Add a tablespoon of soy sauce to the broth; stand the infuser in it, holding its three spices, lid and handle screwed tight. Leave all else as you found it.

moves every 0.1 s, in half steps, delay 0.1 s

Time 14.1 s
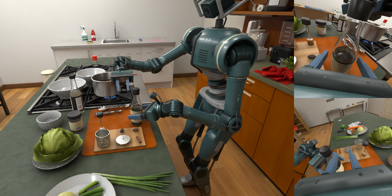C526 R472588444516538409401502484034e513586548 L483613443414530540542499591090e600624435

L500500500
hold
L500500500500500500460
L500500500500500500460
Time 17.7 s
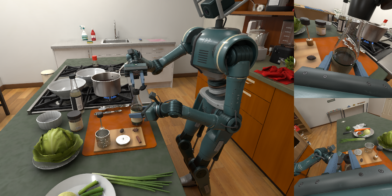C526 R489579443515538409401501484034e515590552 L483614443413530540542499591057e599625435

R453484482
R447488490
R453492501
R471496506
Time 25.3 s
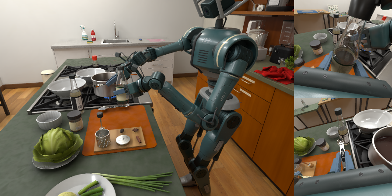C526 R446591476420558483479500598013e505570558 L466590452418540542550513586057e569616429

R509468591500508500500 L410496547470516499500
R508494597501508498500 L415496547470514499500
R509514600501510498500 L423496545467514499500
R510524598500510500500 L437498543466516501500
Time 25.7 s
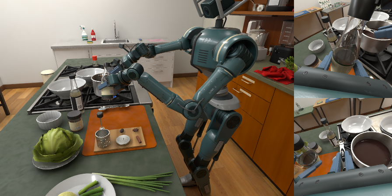C526 R449583498420558488486500599013e505567574 L444589464425552540561532572057e550603431

R511524596500508500500 L450498538466516501500
R509520582500506500500 L463498535467514504500e460458523
R507514563500506500500 L472500531467514504500e471466524
R504508533 L479502530467514504500e475466515
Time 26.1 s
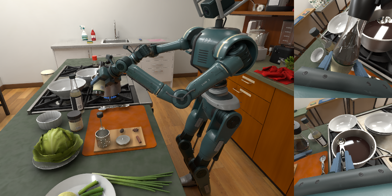C526 R451588517419558493491500600013e510570591 L434589473428561534567550554057e538592435

L482500529466514506500e476462499
L482500527466514506500e477460498
L481500524467514504500e477456502
L482498529467516504500e479458512
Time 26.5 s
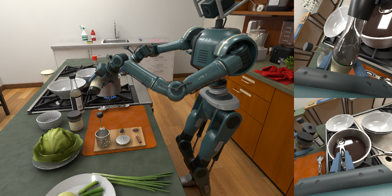C526 R451589520419558494492500600013e512571595 L429590479429565525570564532057e533584437

L482498527469514505500e480458515
L486498524473512505500e483462512
L489498517480508504500e488472512
L494498508488504503500
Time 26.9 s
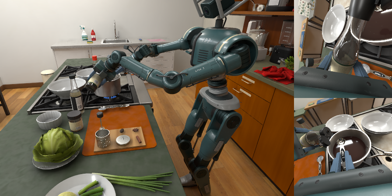C526 R451588520419558494492500600013e512570595 L426591485428568517569571510057e528574440

hold
L502498501
hold
hold
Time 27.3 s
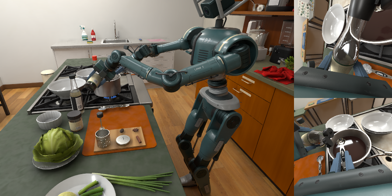C526 R451589520419558494492500600013e512570595 L425591486428568515569572506057e528573441

hold
R502500501 L499492497487500505500e496488498
R504498502 L496488494471500508500e493474496
L496482494469500509500e491466496
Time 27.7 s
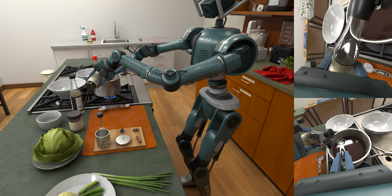C526 R452589520419558494492500600013e512570595 L425590485426567510567574501057e527572441

L499480493471500508500e492466494
L499478493479500507500e493472496
R500500500 L501484494484500506500e495478497
L501488498489500504500e496482498
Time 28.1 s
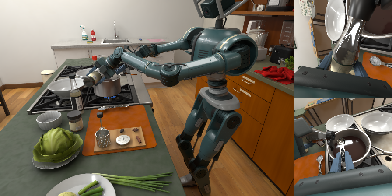C526 R452588520419558494492500600013e512570595 L424587484422563497562577486057e526565440

L501490498492500503500e496484498
Le496486498
L501496498497500501500
hold
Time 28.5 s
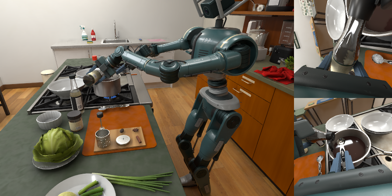C526 R452588520419558494492500600013e512570595 L424585484421561494561577482057e525561440

hold
hold
hold
L500496500
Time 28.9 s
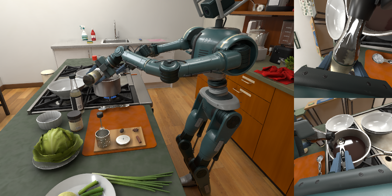C526 R452589520419558494492500600013e512570595 L424585484421561494561577482057e525561440

hold
hold
hold
L502496501497500501500e498490499
